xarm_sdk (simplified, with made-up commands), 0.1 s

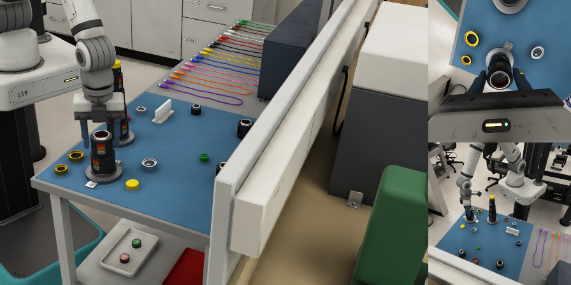R 535 -34 95, 0 0 -100, 59 81 0, 60. Base. Camera 1400 -607 732, -56 64 -52, 72 69 6
arm.set_servo_cartesian([534.8, -34.1, 95.0, 180.0, 0.2, 144.1])
arm.set_gripper_position(464)
base.move(0.0, 0.0, 0.0)

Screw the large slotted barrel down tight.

arm.set_servo_cartesian([535.2, -33.9, 94.6, 180.0, 0.2, 162.6])
base.move(0.3, 0.0, 0.0)
